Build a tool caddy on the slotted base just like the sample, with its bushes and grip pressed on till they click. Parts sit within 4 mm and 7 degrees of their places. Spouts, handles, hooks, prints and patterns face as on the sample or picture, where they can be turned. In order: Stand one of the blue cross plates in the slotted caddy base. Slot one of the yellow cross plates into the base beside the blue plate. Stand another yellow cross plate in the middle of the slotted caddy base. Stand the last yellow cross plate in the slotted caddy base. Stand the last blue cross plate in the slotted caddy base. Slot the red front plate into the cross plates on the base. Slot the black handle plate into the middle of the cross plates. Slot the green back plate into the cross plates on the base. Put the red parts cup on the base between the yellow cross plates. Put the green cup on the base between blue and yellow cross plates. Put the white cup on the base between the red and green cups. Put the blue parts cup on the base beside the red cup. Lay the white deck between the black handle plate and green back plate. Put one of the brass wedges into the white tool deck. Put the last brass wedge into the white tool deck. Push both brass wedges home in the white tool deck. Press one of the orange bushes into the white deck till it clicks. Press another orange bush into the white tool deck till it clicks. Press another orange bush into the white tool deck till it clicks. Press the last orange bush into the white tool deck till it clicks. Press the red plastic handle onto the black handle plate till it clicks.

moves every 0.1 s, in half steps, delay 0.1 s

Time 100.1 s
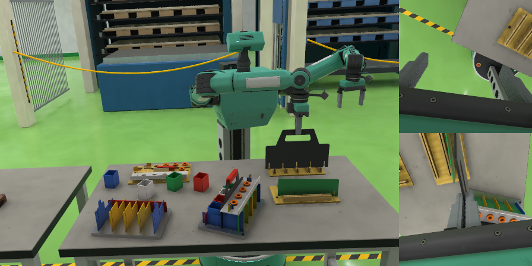C520 R589620576501600499496499400003e500576614 L682629674500600500403500477110e709580763

R405444490500502498500
R399454489
R395462489500502500500
R393470489e424492516
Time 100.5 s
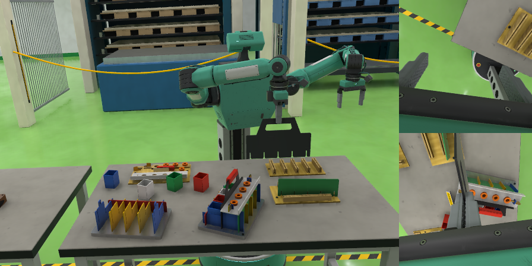C520 R567609573501600499495499400003e482573616 L682629674500600500403500477110e709580763

R393478489500502500500e426496518
R391482488500504500500e426504518
R391488488e428510518
R391494488e429514521
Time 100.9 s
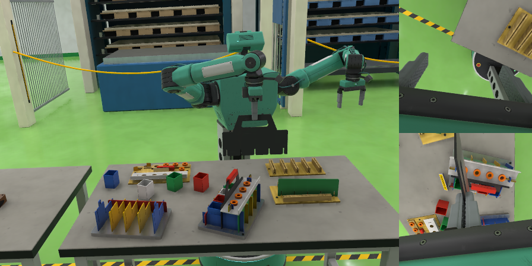C520 R544604570501600499493499400003e464573621 L682629674500600500403500477110e709580763

R391498488500502500500e431516523
R389502488e433518525
R391504488500504500500e437520525
R393510489e441522526
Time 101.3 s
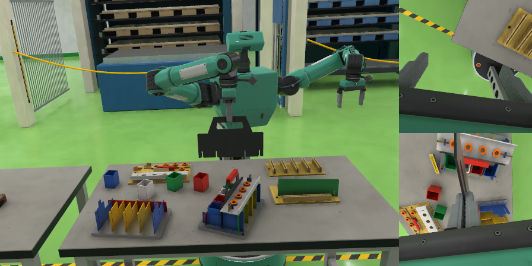C520 R519605567501600499492499400003e448577627 L682629674500600500403500477110e709580763

R393512489500502500500e445522526
R393514489e449524527
R393516489500502500500e453524527
R395520489e457524526
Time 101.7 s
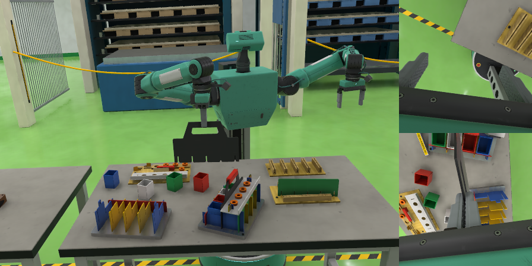C520 R495608564501600499490499400003e435583634 L682629674500600500403500477110e709580763

R395522489500504500500e459524528
R395524489e463524526
R397526489500502500500e467524525
R399530489500502500500e472522521
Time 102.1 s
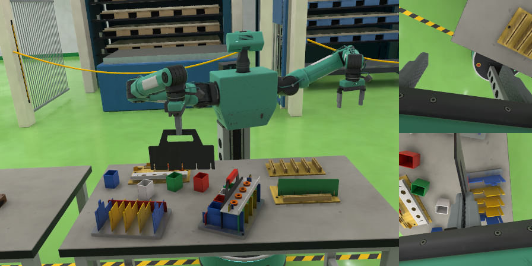C520 R469615560501600499488499401003e426588640 L682629674500600500403500477110e709580763

R399532487500502500500
R401534487500502500500
R401538489500502500500
R403542490
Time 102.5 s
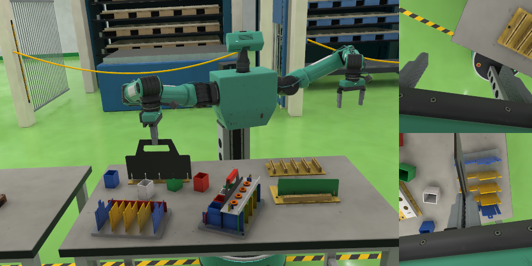C520 R449623557501600499487499401003e421594644 L682629674500600500403500477110e709580763

R407544490500502500500
R418546491
R436544493498502500500
R460536498
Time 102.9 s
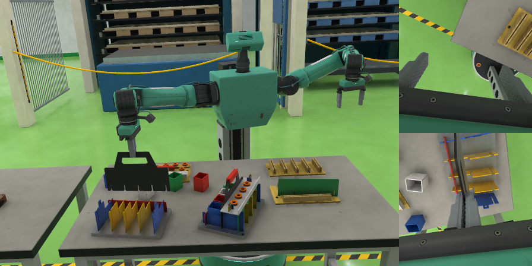C520 R429633555501600499486500401003e418598647 L681629674500600500403500477110e709580763

R480526500
R494512501
hold
hold
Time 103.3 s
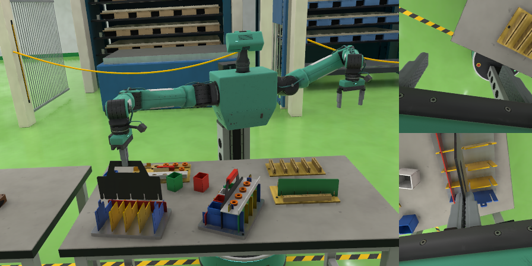C520 R425639554501600499485499401003e417600647 L682629673500600500403500477110e709580763

hold
hold
R504494502
R506494503
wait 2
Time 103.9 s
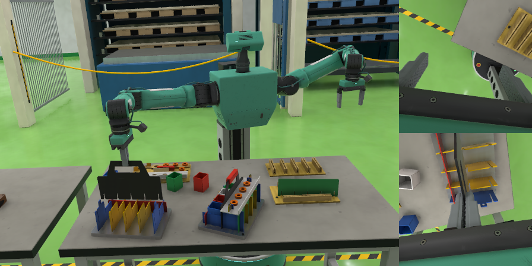C520 R426639554501600499485499401003e418600647 L682629674500600500403500477110e709580763

hold
R498506500500502502500e505494494
R496518498500502504500
R498528500
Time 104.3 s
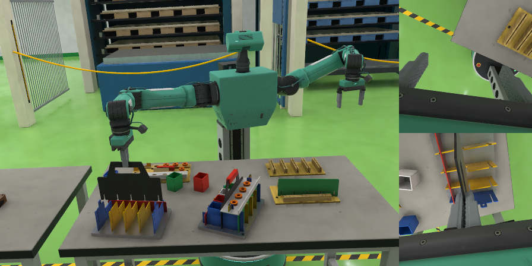C520 R425641554500600499484499401003e418599647 L682629674500600500403500477110e709580763

R500536502
R500542504
R500548504
R500550502
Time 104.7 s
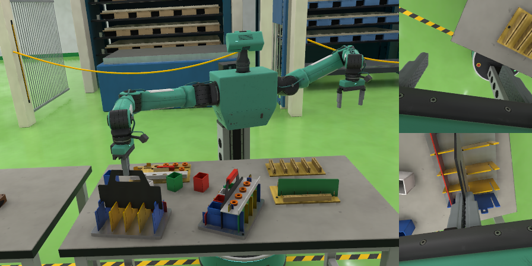C520 R425651553500600499484499401003e417603647 L682629674500600500403500477110e709580763

R500550502
R500542502
R502530502
R502514502
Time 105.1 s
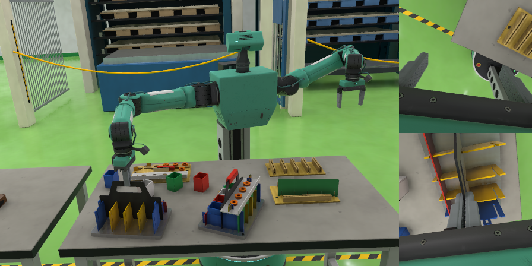C520 R425661553500600499484499401003e416606647 L682629673500600500403500477110e709580763

hold
hold
R502498504500500500512
hold
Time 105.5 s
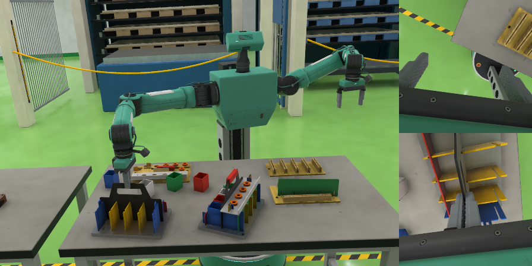C520 R425662553500600499484499401013e416606648 L682629674500600500403500477110e709580763

R500498502
hold
hold
hold
R504476504
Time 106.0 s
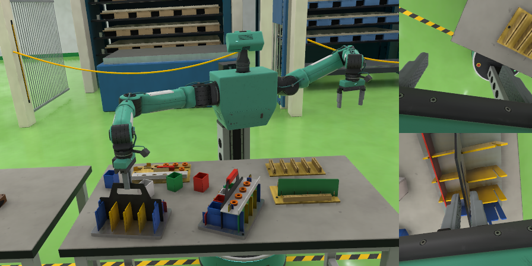C520 R425662553500600499484499401015e416606647 L682629674500600500403500477110e709580763

R512452505
R531436509
R555430512e507474495
R575438516
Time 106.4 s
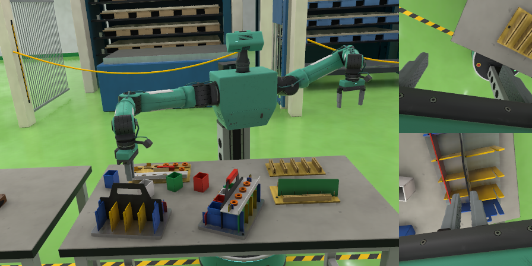C520 R431650555500600499484499401015e417602648 L682629674500600500403500477110e709580763

R590450520
R598464521502498500500
R600474521
R602482521
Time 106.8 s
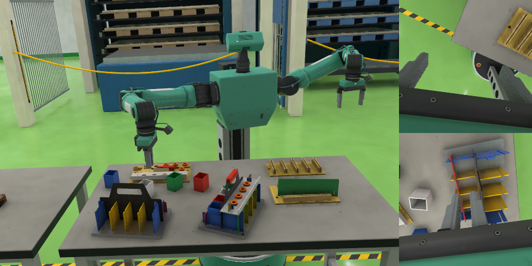C520 R453642559499600499485499401015e419599645 L682629674500600500403500477110e709580763

R604490521e520482480
R604494523
R604496523500500500513
R602500521
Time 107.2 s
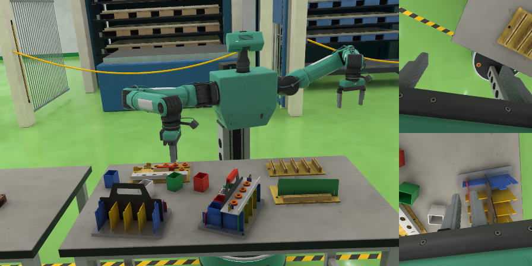C520 R476640563499600499485499401023e424596640 L682629674500600500403500477110e709580763

R602502521500498500500
R602504521
R602506521e544486462
R602510521e548488461
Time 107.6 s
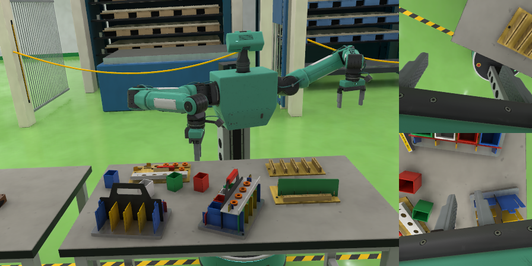C520 R499642567499600499486499401028e432594632 L682629674500600500403500477110e709580763

R602510521e552490461
R602512521e559490460
R600512521
R600514521
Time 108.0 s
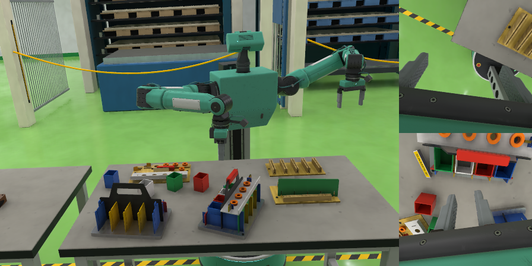C520 R523645572499600499486499401028e445592624 L682629674500600500403500477110e709580763

R600516521500498498500
R601518519
R601518519e578496466
R598520521
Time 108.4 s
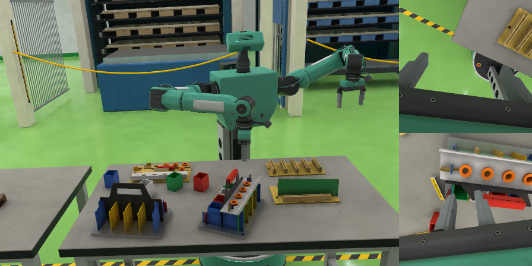C520 R546649576499600500487500401028e461591616 L682629674500600500403500477110e709580763

R598520521498500500500
R600522521
R598524521500498500500
R596526520
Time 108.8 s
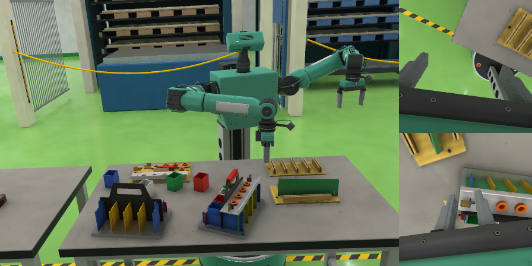C520 R568654580499600499487499401028e480593610 L682629674500600500403500477110e709580763

R597526518
R597528518e595512492
R594530520
R583530517
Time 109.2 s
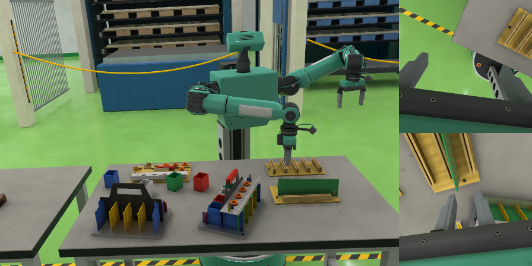C520 R593662585499600500488500401028e501595608 L682629674500600500403500477110e709580763

R567530513
R545526511
R525522507
R510510503
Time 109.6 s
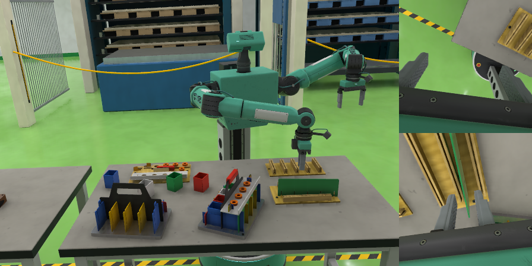C520 R602667586499600500488499401028e512600608 L682629674500600500403500477110e709579763

R500500502
hold
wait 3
R496498502
R492500501
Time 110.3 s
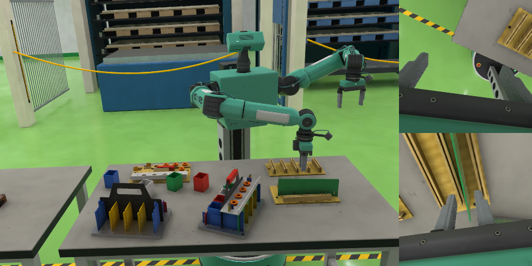C520 R603668586499600499488499401028e512600608 L682629674500600500403500477110e709580763

hold
hold
hold
R500514504500498498500
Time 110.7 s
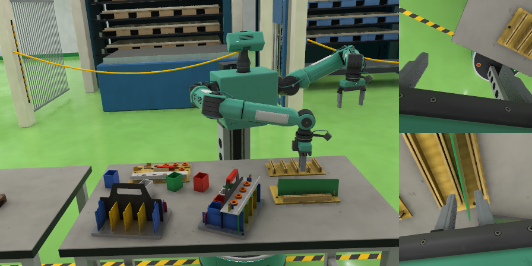C520 R602668586499600499488499401028e512600608 L682629674500600500403500477110e709580763

R501530506
R503542508
R503546508498498498500
R501544506
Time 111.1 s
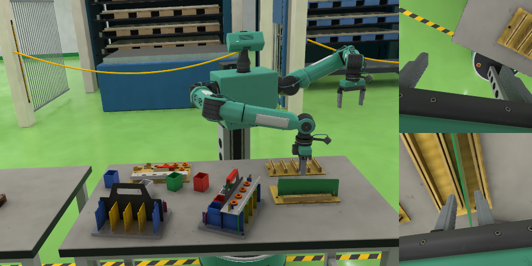C520 R603675587500600499489499401028e512605608 L682629674500600500403500477110e709580763

R500538504
R498530502
R498522502
R498510502
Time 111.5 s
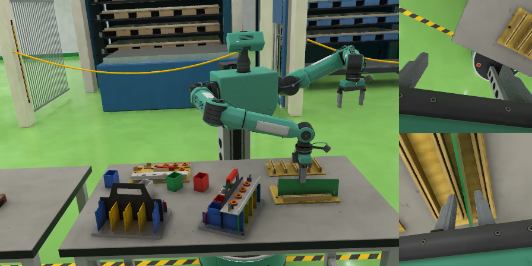C520 R603684587501600499489499401028e513609608 L682629674500600500403500477110e709580763

R498502502
R498498502500500500472
hold
hold
